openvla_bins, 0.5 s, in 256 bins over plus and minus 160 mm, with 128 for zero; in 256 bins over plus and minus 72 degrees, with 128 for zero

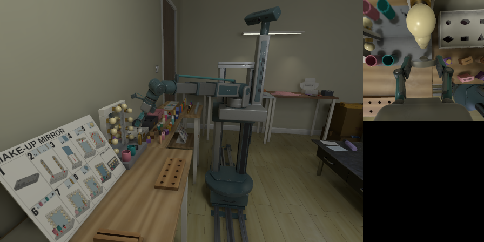R -236 9 1081, -47 82 33, 15 -29 94, 54. Base. Camera 492, 1 -96 -29

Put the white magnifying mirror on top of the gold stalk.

128 133 130 128 128 128 119 128 128 128
